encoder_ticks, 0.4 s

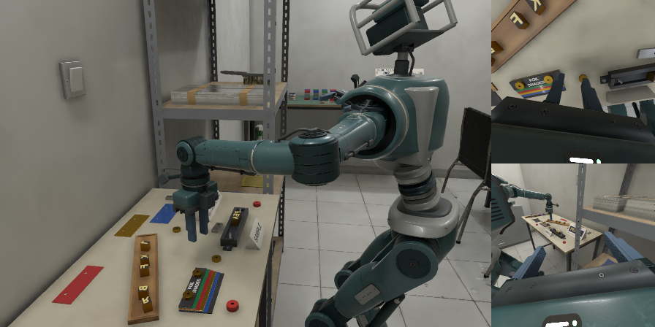R joints -7 43 42 116 -48 87 -64, 331 -311 286, 30 95 -7, 93 -28 26, 110. L joints 92 94 -99 101 -91 83 7, 349 519 87, 1 -1 -100, -1 -100 1, 32. Torso joints 360. Base. Camera -199 1143 534, 52 -79 -31, -84 -55 -1
1964,2538,2529,3371,1506,3039,1315,110,3098,3113,918,3197,1013,2989,2125,32,360,0,0,2048

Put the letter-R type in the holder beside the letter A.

1964,2538,2529,3371,1506,3039,1315,110,3070,3121,944,2987,1038,2983,2304,32,360,0,0,2048
